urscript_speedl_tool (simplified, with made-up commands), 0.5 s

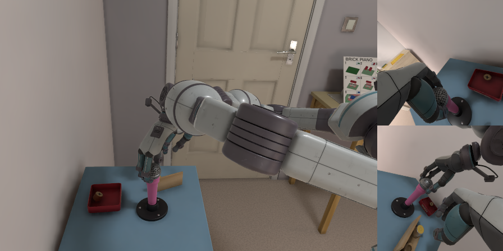R -29 614 929, -38 93 3, -80 -31 -51, 31, tips 21 33 153, 33 84 154, 9 84 154. L -83 607 778, 0 100 1, 39 -1 92, 47, tips 21 -25 153, 30 -92 154, 6 -93 154. Camera 781, 3 48 87, 100 -6 0

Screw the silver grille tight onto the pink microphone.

right: speedl(in_tool([0.000, 0.000, 0.000, 0.00, 0.00, 0.00]), a=5)
right: rq_move(189)
right: set_thumb([0.000, 0.000, 0.000])
right: set_index([0.000, 0.000, 0.000])
right: set_middle([0.000, 0.000, 0.000])
left: speedl(in_tool([0.001, 0.002, -0.001, 0.00, 0.00, 1.04]), a=5)
left: rq_move(183)
left: set_thumb([-0.003, 0.025, 0.007])
left: set_index([0.001, -0.016, 0.004])
left: set_middle([-0.001, -0.008, 0.002])
